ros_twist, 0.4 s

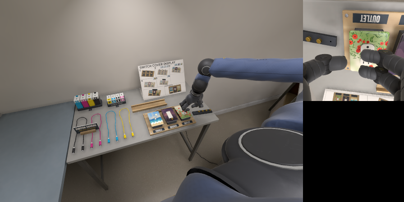R 520 -624 976, 19 -15 -97, 29 95 -9, 20, tips 0 -22 159, 15 20 160, -15 20 160. Base. Head -32 43. Camera 124 -54 1644, 62 -38 -69, -53 -85 0

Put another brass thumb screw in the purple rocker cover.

twist: {linear: {x: -0.009, y: -0.107, z: -0.032}, angular: {x: -0.18, y: 0.31, z: 1.43}}
gripper: {position: 0.020}
thumb: {thumb_x: 0.000, thumb_y: 0.000, thumb_z: 0.000}
index: {index_x: 0.000, index_y: 0.000, index_z: 0.000}
middle: {middle_x: 0.000, middle_y: 0.000, middle_z: 0.000}
cmd_vel: {linear: {x: 0.000, y: 0.000}, angular: {z: 0.000}}
head: {pan: 0.00, tilt: 0.00}
